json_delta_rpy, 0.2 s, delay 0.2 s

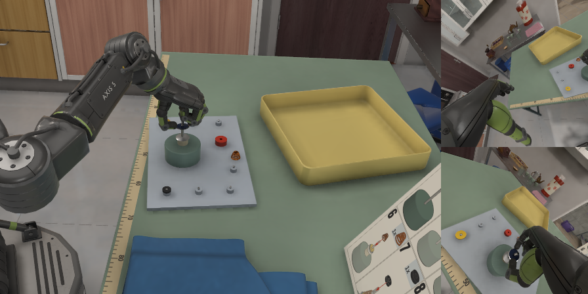R 505 -273 84, 1 0 -100, 100 2 1, 13, tips 17 27 107, 18 65 108, 7 45 63, -10 42 56, -22 42 51. L 426 36 321, 0 0 -100, -100 0 0, 96, tips 15 12 123, 21 -106 124, 4 -106 125, -13 -107 122, -28 -104 102. Base. Camera 241 -1106 674, 31 75 -59, 93 -36 4

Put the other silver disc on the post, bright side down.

{"right": {"position": {"x": 0.2, "y": 1.0, "z": -8.0}, "grip": 0.00}}
